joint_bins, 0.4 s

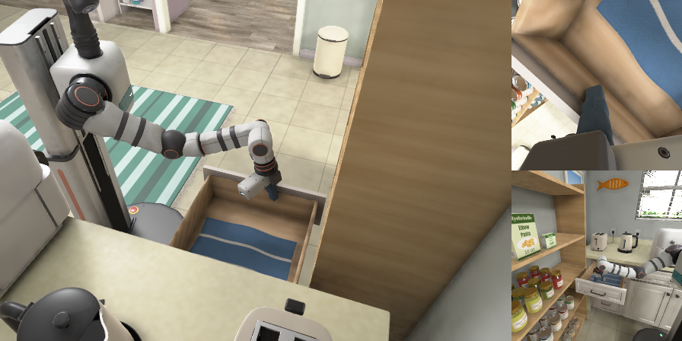R joints 51 -8 56 -10 -94 47, 599 -174 826, 23 -5 -97, -66 -74 -12, 0. Torso joints 697. Camera 581 -949 1699, -4 71 -70, 100 8 3

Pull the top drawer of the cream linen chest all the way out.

133 118 117 121 134 136 0 128
